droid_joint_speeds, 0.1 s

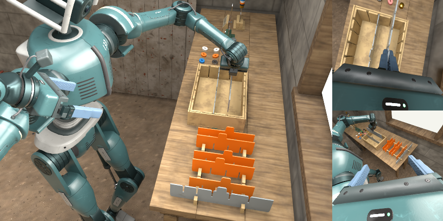R joints 58 77 8 123 -45 91 -1, 274 -244 541, 36 73 -58, 90 -43 1, 110. L joints 77 67 -87 92 -121 103 129, 434 513 173, -14 53 -83, 97 25 0, 3. Torso joints 450. Base. Camera 694 -680 1031, -32 67 -67, 90 44 0

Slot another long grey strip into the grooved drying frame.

[0.00, 0.00, 0.00, 0.00, 0.00, 0.00, 0.00, 0.00, 0.00, 0.00, 0.00, 0.00, 0.00, 0.00, 0.00, 1.00, 0.000, 0.000, 0.000, 0.00]
